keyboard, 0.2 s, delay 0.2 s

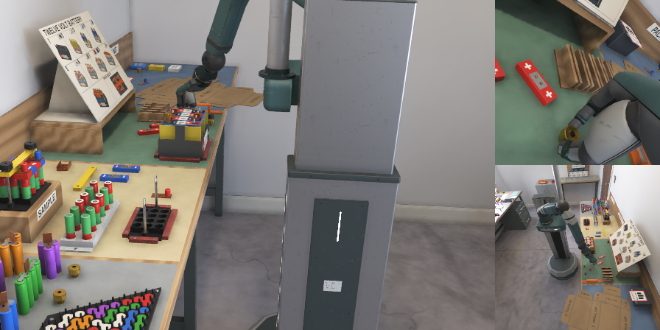R -187 573 1856, 0 100 0, -74 0 67, 8, tips 15 30 124, 16 61 126, 7 44 65. Base. Camera 1431, 1 37 93, 100 -4 0

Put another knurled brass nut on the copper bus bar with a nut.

> a5 r44 s15 q1 x8 middle 0 1 -2
